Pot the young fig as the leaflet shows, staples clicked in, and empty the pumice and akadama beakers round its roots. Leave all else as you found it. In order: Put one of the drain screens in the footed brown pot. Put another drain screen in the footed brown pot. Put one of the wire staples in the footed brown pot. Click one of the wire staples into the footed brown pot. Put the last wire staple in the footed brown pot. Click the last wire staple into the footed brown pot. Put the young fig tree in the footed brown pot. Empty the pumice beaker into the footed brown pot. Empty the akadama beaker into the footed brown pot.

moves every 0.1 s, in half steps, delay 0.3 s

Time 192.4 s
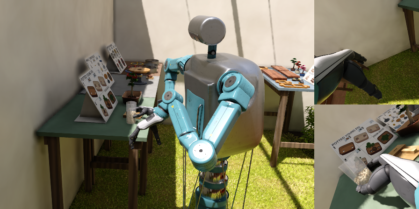C518 R467657694421517442441500581052t515513624i521579626m504580625e527589732 L491639553500600500596500528096t515512623i521394624m504394625e542625502

hold
hold
R501476502499500498500
R497452508496502497500
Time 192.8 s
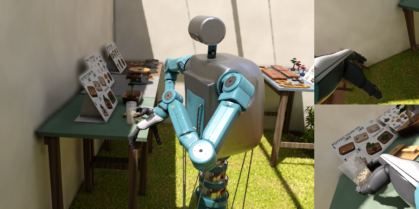C518 R467657694421517442441500581052t515512624i521579625m504579625e527589732 L491639553500600500596500528096t515512623i521394624m504394625e542625502

R493442535488510497500
R488442562476520496500
R485446579471524494500
R484450586470524493500
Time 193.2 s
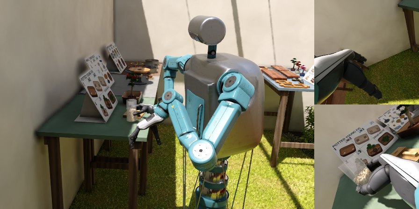C518 R467652694420517442441502581052t515512624i521578625m504579625e524583732 L491639553500600500596500528096t515512623i521394624m504394625e542625502

R483452588472522494500
R482456591472522494500
R480464596471524494500
R481472598471526494500
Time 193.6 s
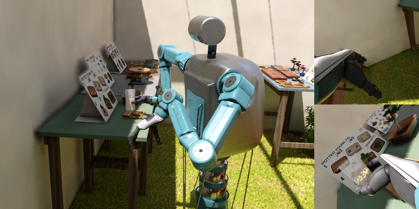C518 R464640711413511452455521587052t515512624i521578625m504579625e515565729 L491639553500600500596500528096t515512623i521394624m504394625e542625502

R480488596468526493500
R482508591467528492500
R486536576467528492500
R490560556467526492500
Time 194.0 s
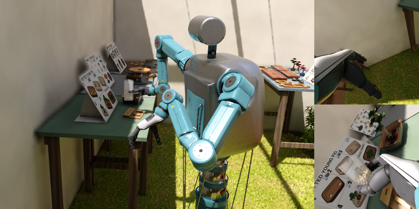C518 R460632732406506466471541586052t515512624i521578625m504579625e511552724 L491639553500600500596500528096t515512623i521394624m504394625e542625502

R493572535471522492500
R498568519479518493500
R499542507489512496500
hold
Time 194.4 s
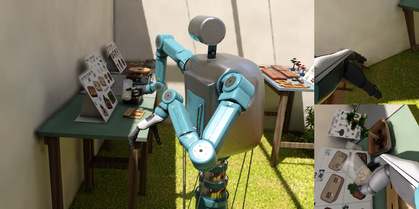C518 R456638749402505483490563577052t515512624i521578625m504579625e513553726 L491639553500600500596500528096t515512623i521394624m504394625e542625502

hold
R502500499
hold
hold
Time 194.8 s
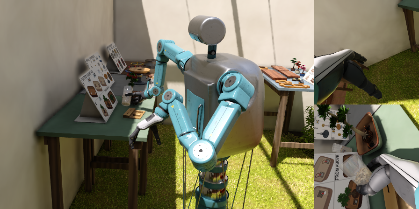C518 R456648752401506492498571571052t515512624i521578625m504579625e515560728 L491639553500600500596500528096t515512623i521394624m504394625e542625502

hold
hold
hold
hold
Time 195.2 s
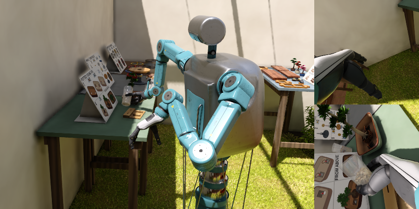C518 R456648752401506492499571571052t515512624i521578625m504579625e515560728 L491639553500600500596500528096t515512623i521394624m504394625e542625502

R503496505480500501500
R508494512462498503500
R510492515457498503500
R512494514457500503500
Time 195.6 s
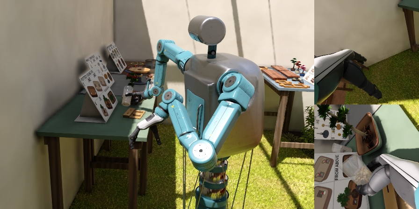C518 R456648752401506492499571571052t515512624i521578625m504579625e515560728 L491639553500600500596500528096t515512623i521394624m504394625e542625502

R510494515455500504500
R511492517455500504500
R511492517455500504500
R510494515457500503500
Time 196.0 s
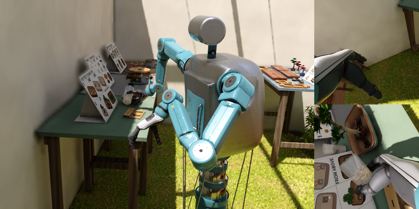C518 R458647754401501490496588547052t515512624i521578625m504579625e516557728 L491639553500600500596500528096t515512623i521394624m504394625e542625502

R510496515463500502500
R510496515468500502500
R507496514470500503500
R507496514472500502500
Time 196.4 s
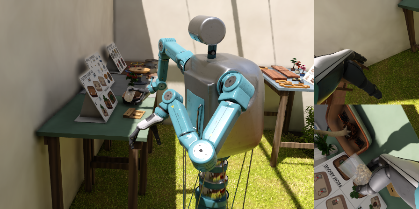C518 R460645758401494490493599516052t515512624i521578625m504579625e517558729 L491639553500600500596500528096t515512623i521394624m504394625e542625502

R506496517472500502500
R505496515472500502500
R503496514474500502500
R500496513479500502500
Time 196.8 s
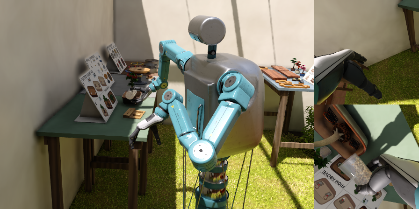C518 R462644761401490492491599493052t515512624i521578625m504579625e518561730 L491639553500600500596500528096t515512623i521394624m504394625e542625502

R498496510486500503500
R497496508489500501500
R495496507489500501500
R492496506489502501500
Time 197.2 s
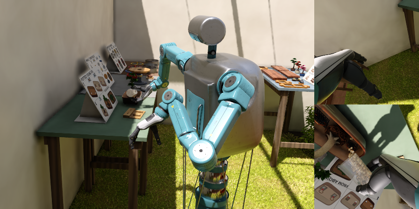C518 R462643765401487494489596473052t516512624i521579625m504579625e519567731 L491639553500600500596500528096t515512623i521394624m504394625e542625502

R492496506489502501500
R492496506489500501500
R490496507489500501500
R487494506489500501500
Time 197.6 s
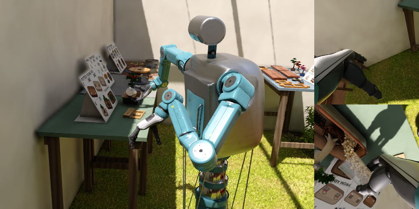C518 R461642766401486495489593466052t516512624i521579625m504579625e520568731 L491639553500600500596500528096t515512623i521394624m504394625e542625502

R489494505489500501500
R490494507489500501500
R488496508489500501500
R487494506488500503500
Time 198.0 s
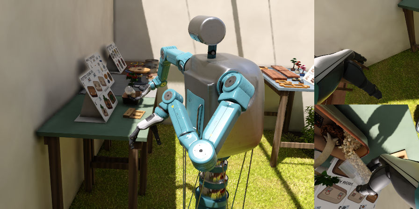C518 R459641768401486496488590458052t516512624i521578625m504579625e520571732 L491639553500600500596500528096t515512623i521394624m504394625e542625502

R488494503487500502500
R487494506489500501500
R487494504489500501500
R487494504489500501500
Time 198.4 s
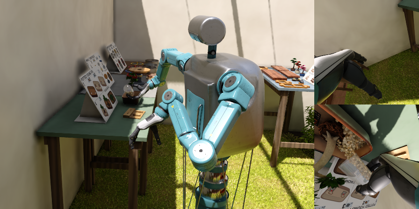C518 R457640769401484497487586451052t516512624i521578625m504579625e521574732 L491639553500600500596500528096t515512623i521394624m504394625e542625502

R487492502491500500500
R491492500494502501500
R496492495496500502500
R497494495498500501500
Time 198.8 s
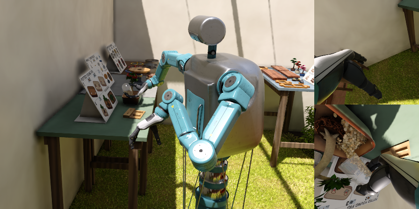C518 R454639770401483499487582444052t516512624i521578625m504579625e522577732 L491639553500600500596500528096t515512623i521394624m504394625e542625502

R499494494
R499494494
hold
hold
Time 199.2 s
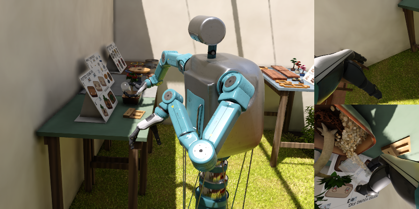C518 R453637770402483500486579441052t516512624i521578625m504579625e522577732 L491639553500600500596500528096t515512623i521394624m504394625e542625502

hold
hold
hold
hold
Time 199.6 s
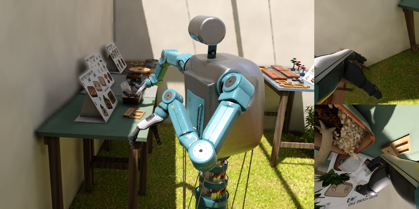C518 R452636769401483500486580441052t516512624i521578625m504579625e521575732 L491639553500600500596500528096t515512623i521394624m504394625e542625502

hold
hold
hold
hold
